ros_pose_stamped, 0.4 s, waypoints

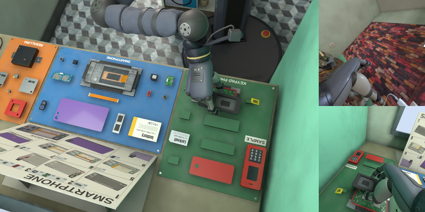R 530 -173 50, 16 41 -90, 93 -36 1, 29, tips 15 17 124, 15 76 125, 6 45 63, -10 42 57, -22 41 51. L 537 280 286, 89 -45 5, -41 -84 -36, 96, tips 15 12 123, 21 -106 124, 4 -106 125, -13 -107 122, -28 -104 102. Camera 823 -257 804, -36 -10 -93, 5 99 -13
right_pose: {position: {x: 0.5296, y: -0.1733, z: 0.0497}, orientation: {x: -0.803, y: -0.551, z: -0.189, w: 0.126}}
right_gripper: {position: 0.0286}
right_thumb: {thumb_x: 0.0147, thumb_y: 0.0169, thumb_z: 0.1244}
right_index: {index_x: 0.0153, index_y: 0.0763, index_z: 0.1254}
right_middle: {middle_x: 0.0060, middle_y: 0.0446, middle_z: 0.0628}
right_ring: {ring_x: -0.0099, ring_y: 0.0417, ring_z: 0.0566}
right_little: {little_x: -0.0217, little_y: 0.0415, little_z: 0.0515}
left_pose: {position: {x: 0.5368, y: 0.2803, z: 0.2856}, orientation: {x: 0.630, y: -0.282, z: 0.723, w: 0.035}}
left_gripper: {position: 0.0960}
left_thumb: {thumb_x: 0.0150, thumb_y: 0.0119, thumb_z: 0.1231}
left_index: {index_x: 0.0211, index_y: -0.1056, index_z: 0.1242}
left_middle: {middle_x: 0.0039, middle_y: -0.1062, middle_z: 0.1253}
left_ring: {ring_x: -0.0126, ring_y: -0.1069, ring_z: 0.1215}
left_little: {little_x: -0.0282, little_y: -0.1044, little_z: 0.1022}

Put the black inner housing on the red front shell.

right_pose: {position: {x: 0.4942, y: -0.1768, z: 0.0376}, orientation: {x: -0.795, y: -0.563, z: -0.183, w: 0.131}}
right_gripper: {position: 0.0136}
right_thumb: {thumb_x: 0.0160, thumb_y: 0.0265, thumb_z: 0.1233}
right_index: {index_x: 0.0161, index_y: 0.0681, index_z: 0.1246}
right_middle: {middle_x: 0.0060, middle_y: 0.0446, middle_z: 0.0627}
right_ring: {ring_x: -0.0100, ring_y: 0.0424, ring_z: 0.0559}
right_little: {little_x: -0.0210, little_y: 0.0406, little_z: 0.0520}
left_pose: {position: {x: 0.5367, y: 0.2805, z: 0.2857}, orientation: {x: 0.630, y: -0.282, z: 0.723, w: 0.035}}
